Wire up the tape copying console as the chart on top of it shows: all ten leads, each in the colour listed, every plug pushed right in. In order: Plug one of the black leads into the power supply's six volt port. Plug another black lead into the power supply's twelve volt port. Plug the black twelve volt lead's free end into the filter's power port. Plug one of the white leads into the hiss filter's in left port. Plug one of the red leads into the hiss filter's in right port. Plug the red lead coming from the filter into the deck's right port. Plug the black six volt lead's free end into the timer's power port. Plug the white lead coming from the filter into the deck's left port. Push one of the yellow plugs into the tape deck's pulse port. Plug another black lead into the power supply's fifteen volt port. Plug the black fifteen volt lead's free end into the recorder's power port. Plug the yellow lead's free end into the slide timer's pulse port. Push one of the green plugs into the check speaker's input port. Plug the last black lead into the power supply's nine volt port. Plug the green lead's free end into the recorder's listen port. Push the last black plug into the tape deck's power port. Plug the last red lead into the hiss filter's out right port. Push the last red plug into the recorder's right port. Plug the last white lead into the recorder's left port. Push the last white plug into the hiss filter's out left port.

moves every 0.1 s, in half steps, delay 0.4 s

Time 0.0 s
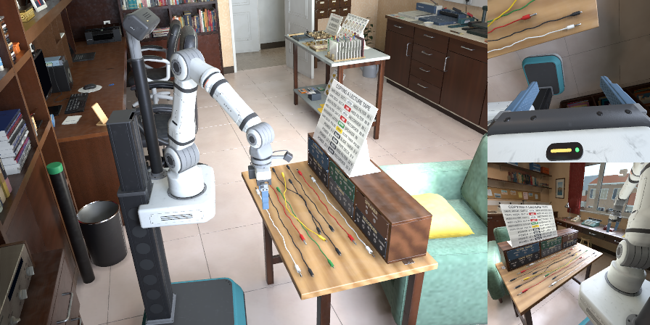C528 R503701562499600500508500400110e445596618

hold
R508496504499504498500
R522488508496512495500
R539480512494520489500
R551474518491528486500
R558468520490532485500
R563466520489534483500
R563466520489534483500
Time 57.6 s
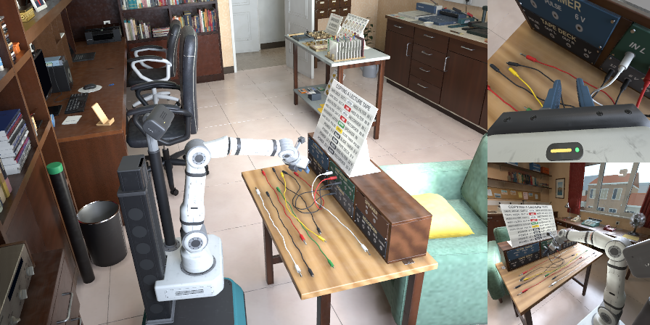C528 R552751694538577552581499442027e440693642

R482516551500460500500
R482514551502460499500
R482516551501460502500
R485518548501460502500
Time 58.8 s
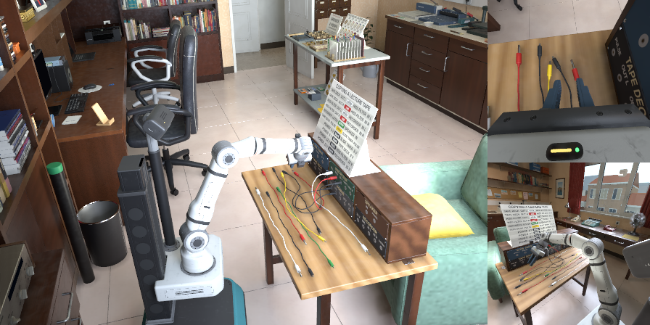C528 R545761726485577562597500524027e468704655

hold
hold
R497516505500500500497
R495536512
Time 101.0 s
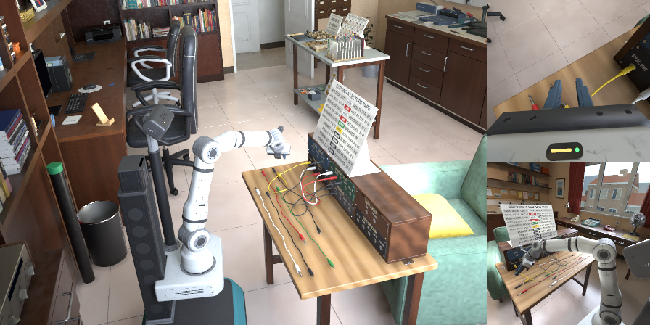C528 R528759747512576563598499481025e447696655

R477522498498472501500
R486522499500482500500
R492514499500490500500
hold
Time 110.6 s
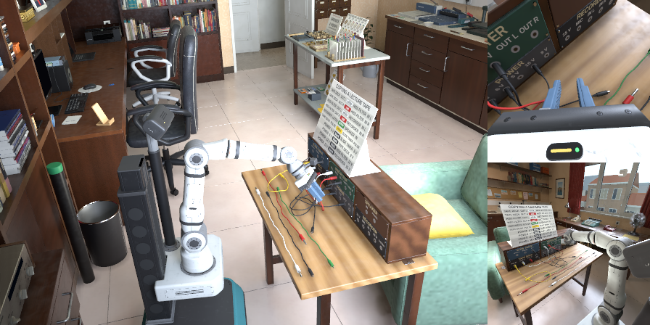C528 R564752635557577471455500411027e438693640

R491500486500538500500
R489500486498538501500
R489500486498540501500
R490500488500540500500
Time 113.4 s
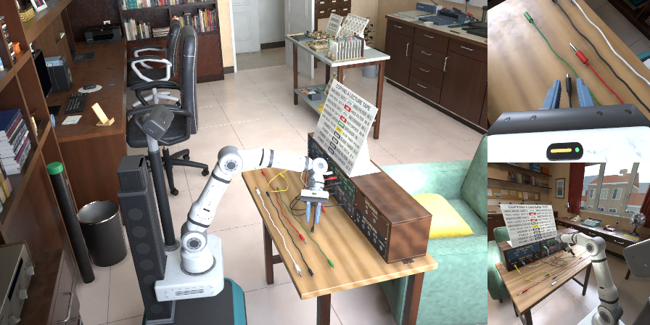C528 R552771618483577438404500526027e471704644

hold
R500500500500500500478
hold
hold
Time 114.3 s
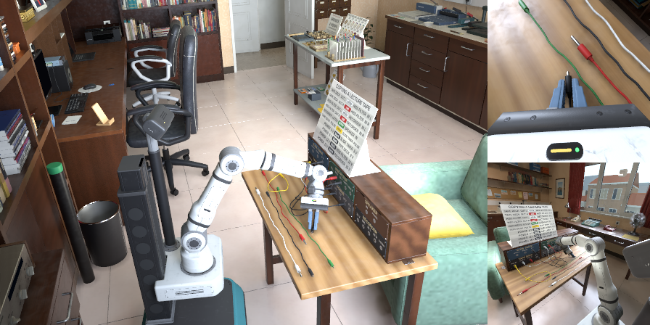C528 R552778617484577438403500525011e473705643

R500476500
R502450499500496500500
R505428496500484500500
R511426494500474500500
R512438493500466500500
R512458493500462500500
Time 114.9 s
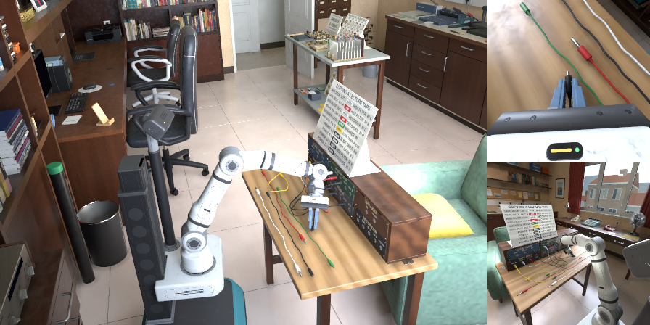C528 R552775617484577438403500525010e472705643

R511478491498460501500
R509490492500460500500
R509498492500460500500
R506498492499460498500
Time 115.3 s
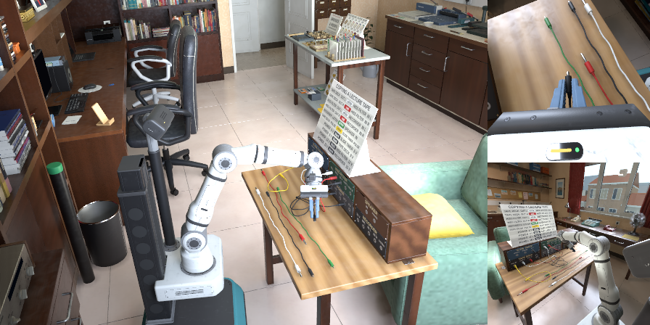C528 R554761616496577436400500505010e466701643

R508500494500460500500
R508498494500460500500
R508498494500460500500
R508500494500462500500
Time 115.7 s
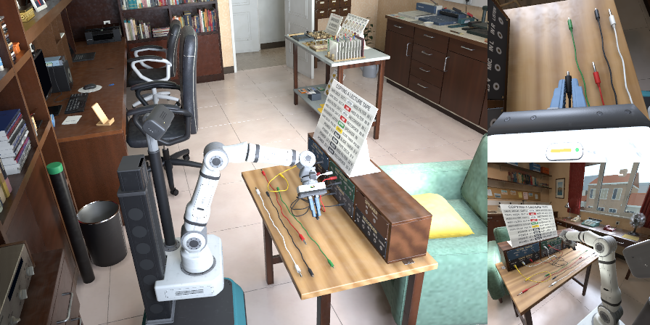C528 R556759614514577438403499477010e457698641

R506500495500462500500
R507500496500460500500
R506498495502460499500
R506500495502460499500
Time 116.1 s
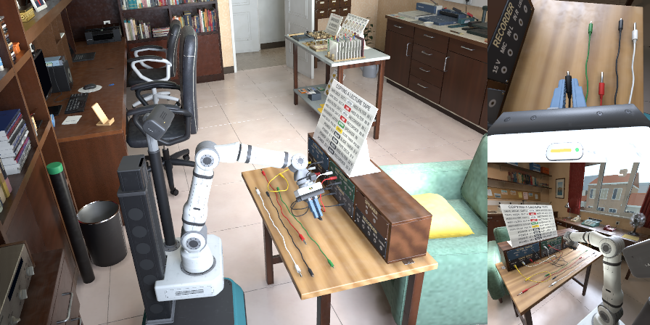C528 R558759613531577444413499450010e449695640

R506500495500460500500
R506498498500460500500
R506498498500462500500
R505498496500462500500
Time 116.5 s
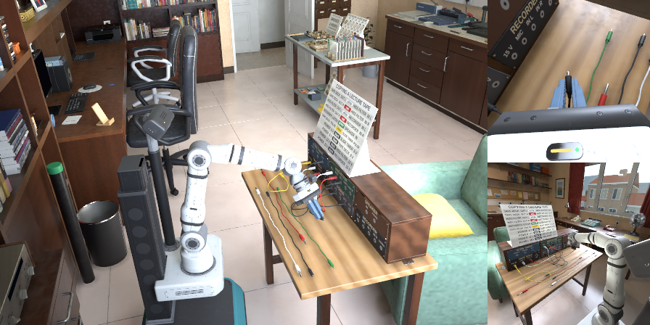C528 R559760612546577455430500428010e442694638

R505500496500460500500
R503500497500460500500
R504500499500460500500
R507500499498460501500
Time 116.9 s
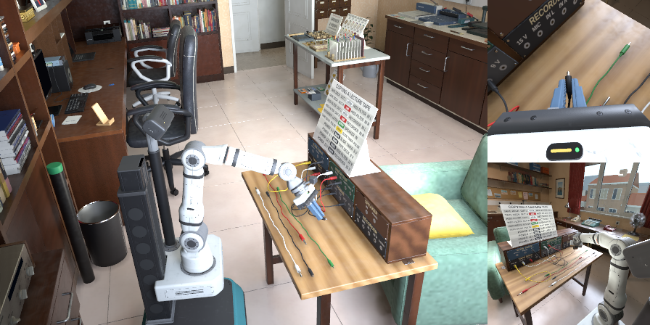C528 R561759611556577470453500412010e437693637

R518504500498458501500
R534510506500458500500
R560520513500460500500
R582528518500462500500
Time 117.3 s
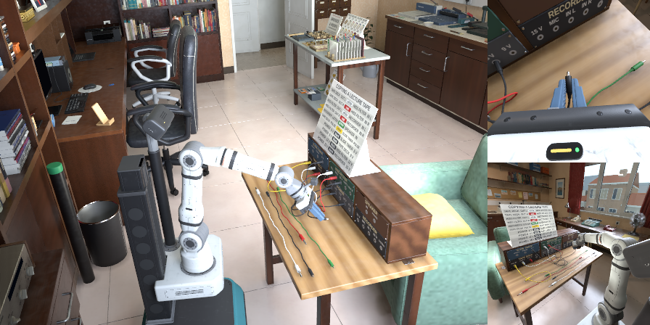C528 R562760611562577487479500402010e436693636

R595534520500468500500
R592532520500474500500
R575524518499484498500
R553518514500492497500
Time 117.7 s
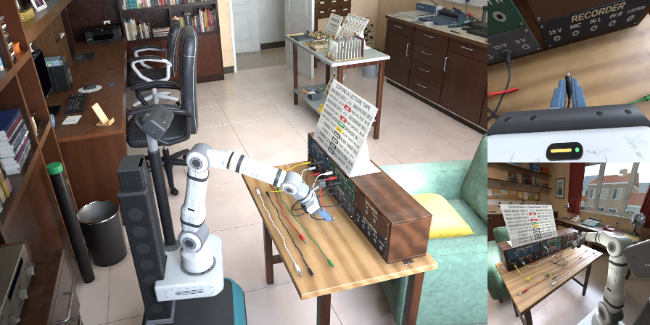C528 R571762612563578505508500400010e443694633

R525508508
R508502501500500500500
R500500500
hold
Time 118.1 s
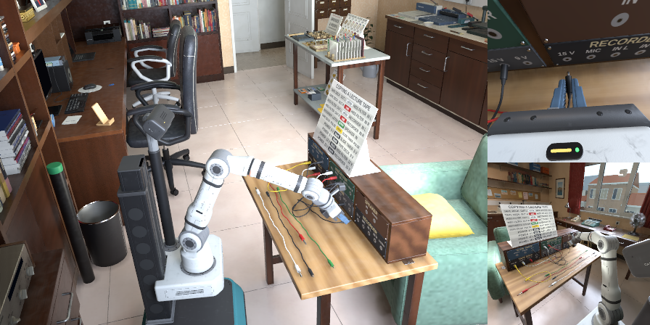C528 R588769616561578515524500403010e462700629

hold
hold
hold
R508498501
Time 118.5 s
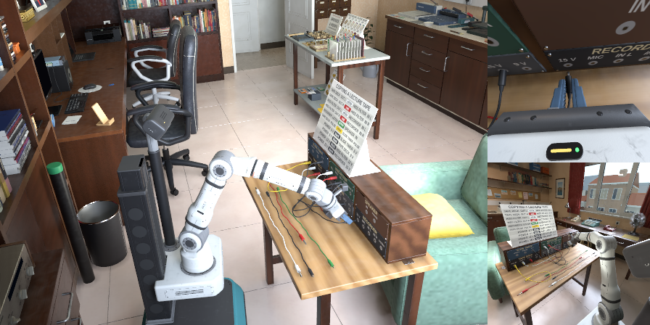C528 R590769617561577515524500403010e465701628

R516498500500498500500
R517500502
R513498503
R515498506
R517500504
R522500505
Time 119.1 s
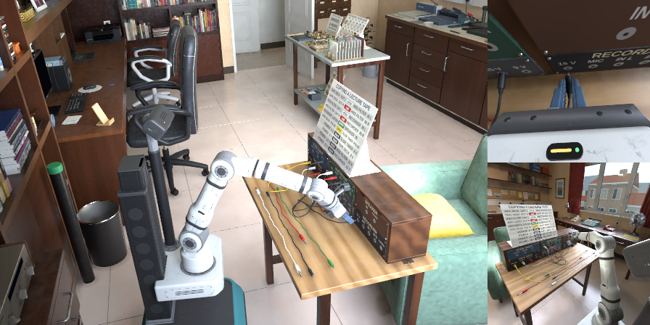C528 R592769617561578515525500403010e467702628

R524500506
R522500505
hold
hold
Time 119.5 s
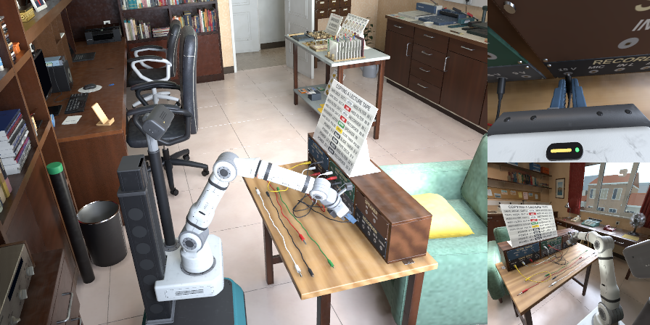C528 R594769617561578515525500403010e469703628

R507498502
R503500500502500496514
hold
R503498500500500497500
hold
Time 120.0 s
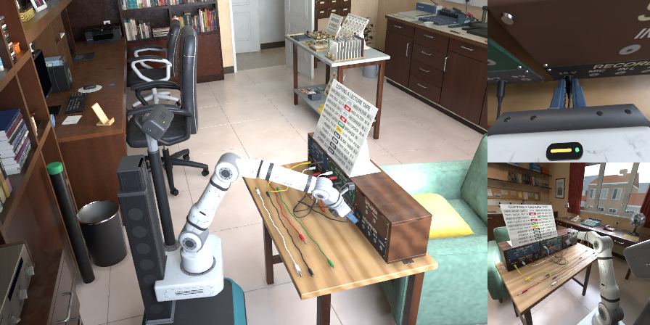C528 R595769618560579515525500403010e471704628

R498500501
hold
R496498498
R482484497
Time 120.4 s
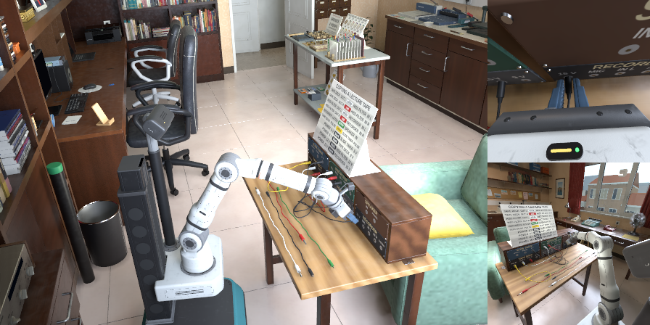C528 R596769618561578516525500403020e470704628

R465466495
R450442508500492500500
R442428524500484500503
R446422550500476500500
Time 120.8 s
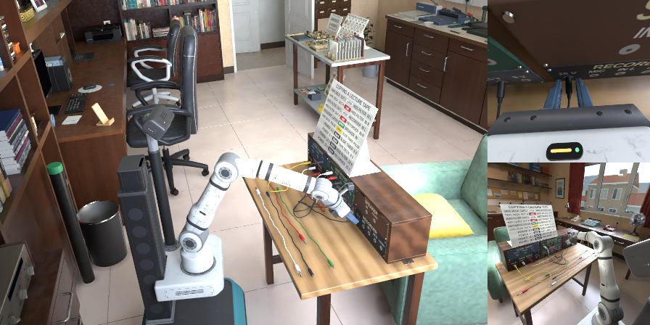C528 R595769618561577516525500403024e470704628

R452426571500470500500
R458442584500464500500
R456460591500462500500
R456482594501460502500
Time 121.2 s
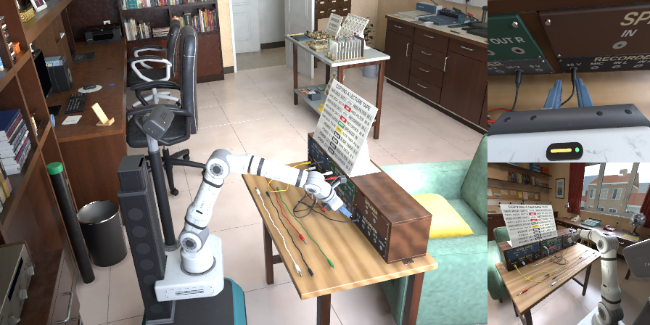C528 R586759619561577519530500405024e461699629

R457494595501460502500
R458498594500460500500
R457500595500460500500
R456502594500460500500
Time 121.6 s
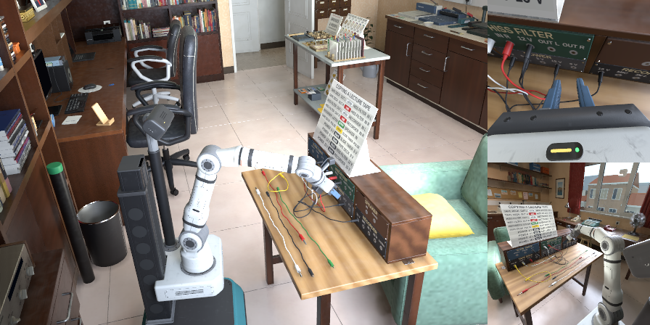C528 R577747635555577532551500414027e453696633

R456500591501460502500
R456498591501460502500
R456500591500460500500
R456500591502460499500
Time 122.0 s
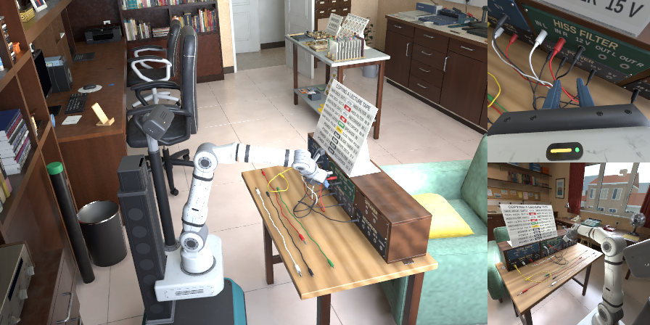C528 R568746655543577546573500432027e449695636

R456498591503460500500
R456500591501460502500
R455500589500460500500
R455498589500460500500
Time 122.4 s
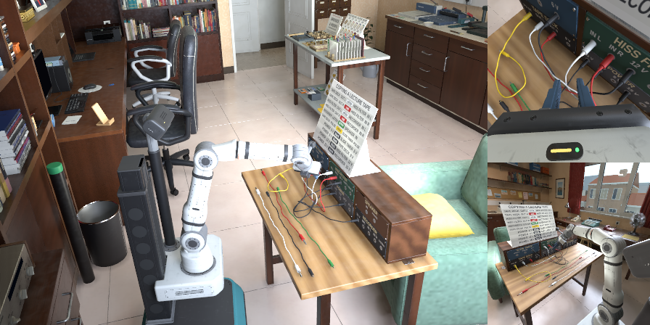C528 R558746674528577557589500455027e448695638

R456500588501460502500
R456506588501460502500
R455514587502460499500
R455532587502462499500
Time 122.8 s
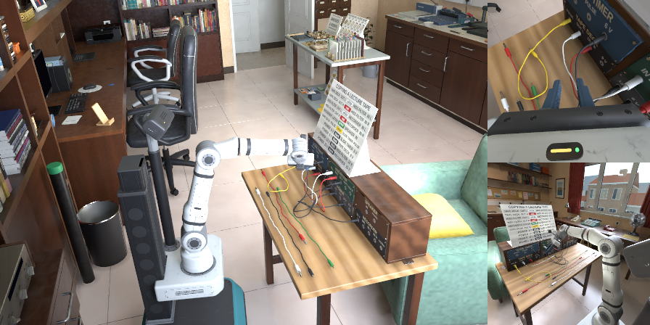C528 R549746693511577563598500482027e450695642

R455548584500462500500
R459562576501466502500
R465566565501470502500
R474556547500478500500
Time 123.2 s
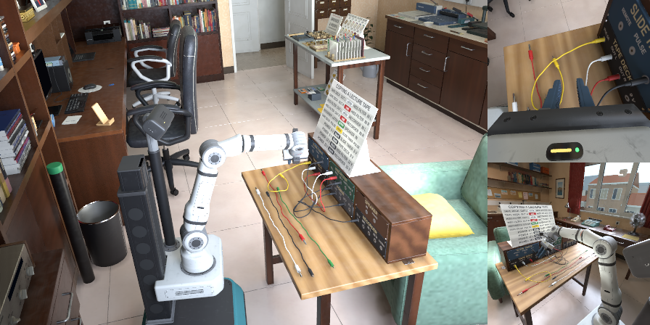C528 R540747711493577563599500511027e454697647

R484540534500484500500
R490518516
hold
hold
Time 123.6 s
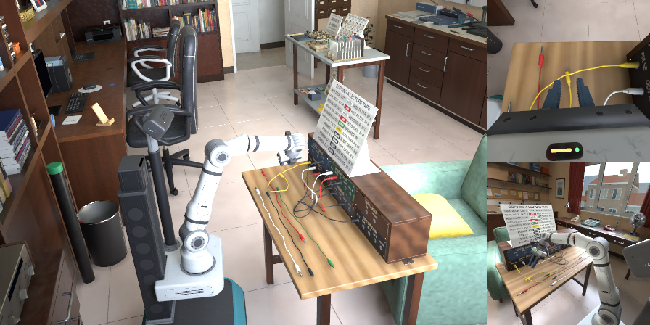C528 R531759727478577560594500535027e460700654

hold
R502518499500498500495
R502536499500496500500
R502550499500496500500
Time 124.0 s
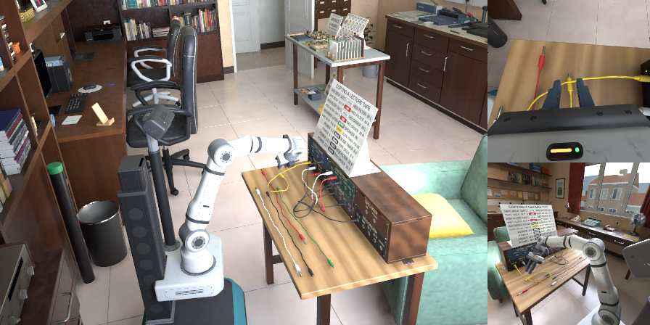C528 R529764731473577558591500541027e462701656

R500548500502496499500
R500542503
R496532508
R493518514
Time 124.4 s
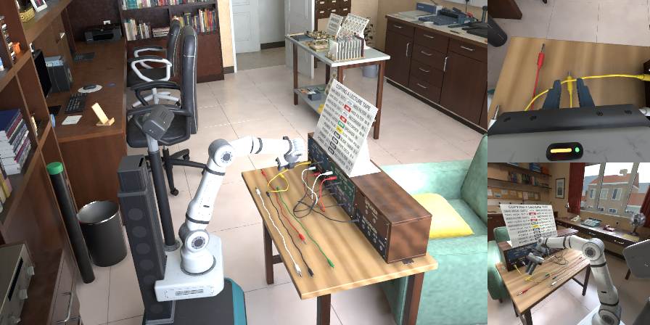C528 R529768731472577558591500543026e463702657

R493508516
R493504511
hold
hold
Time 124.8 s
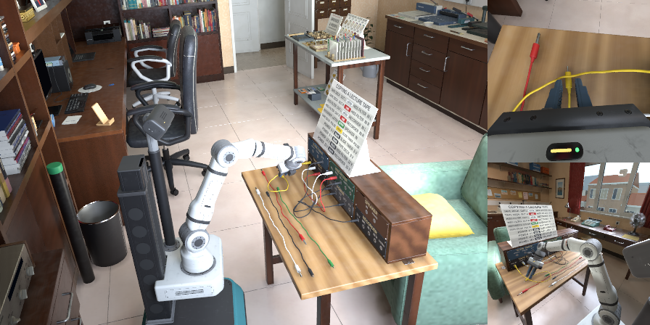C528 R529776732472576558590500544022e465703658

R500498500500500500490
R500498500500500500490
R500498500500500500490
R500500500500500500494
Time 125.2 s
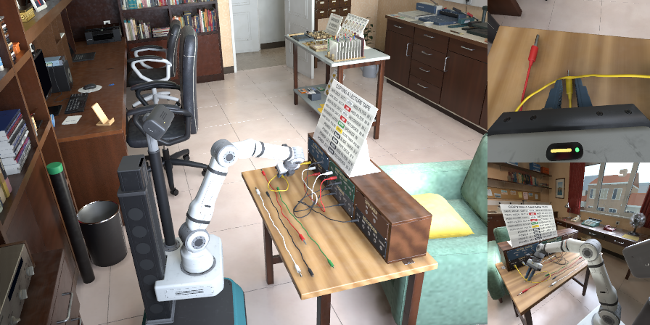C528 R527778734472576558590500544022e465703659

R500500500500500500494
R500500500500500500494
hold
hold
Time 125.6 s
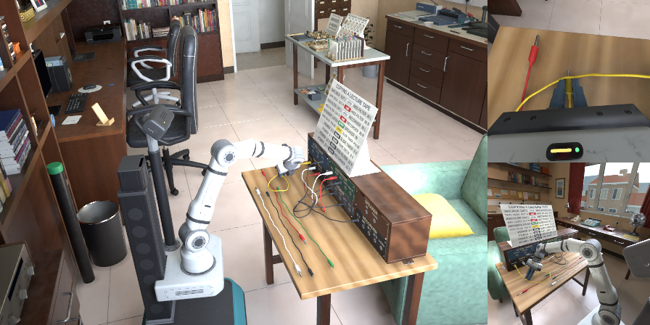C528 R527778734472576558590500544012e465703659

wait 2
R511498478
R519490461
R522460458500504500500
R518432472498508501500
R516422484500520500500
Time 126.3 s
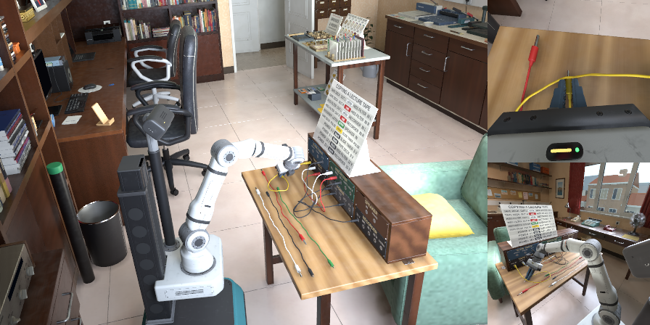C528 R527778734472576558590500544011e465703659

R519434495500532500500
R520450502500540500500
R523466502500542500500
R521478501500542500500
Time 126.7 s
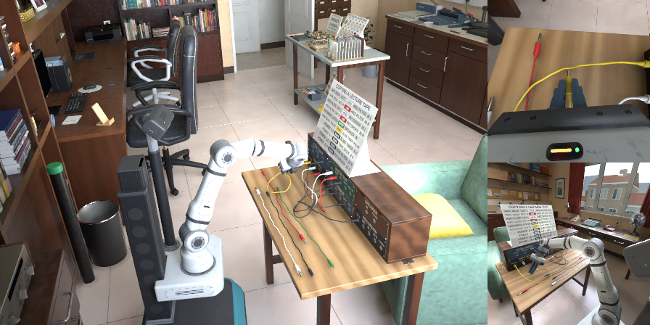C528 R532768726474577559592500540011e464702656

R520484499500540500500
R520488499500540500500
R520488499500540500500
R520488499500542500500
